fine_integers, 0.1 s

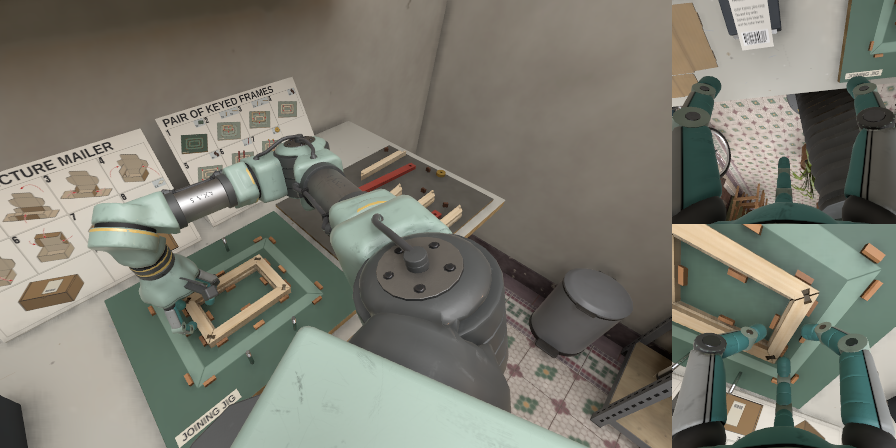R 445 -253 72, -3 -8 -100, 45 89 -9, 46, tips 0 -31 146, 27 15 147, -28 16 147. L 445 86 279, 0 0 -100, 0 -100 0, 142, tips 0 82 147, 71 -41 147, -71 -41 147. Base. Head -65 44. Camera 62 -75 619, 29 -65 -70, -91 -42 0
44511,-25253,7211,-7219,-30463,1360,4632,0,-3116,14631,2651,1538,14668,-2754,1564,14659,44481,8605,27878,-31409,-13,41,14210,0,8201,14657,7110,-4104,14653,-7109,-4103,14653,0,0,0,-11415,7716

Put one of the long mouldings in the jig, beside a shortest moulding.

42018,-29450,9773,-9071,-29973,1264,4634,0,-3086,14622,2659,1527,14678,-2761,1608,14646,44425,8577,27899,-31407,-11,34,14210,0,8201,14656,7110,-4105,14652,-7109,-4103,14653,5,8,4,-11410,7718
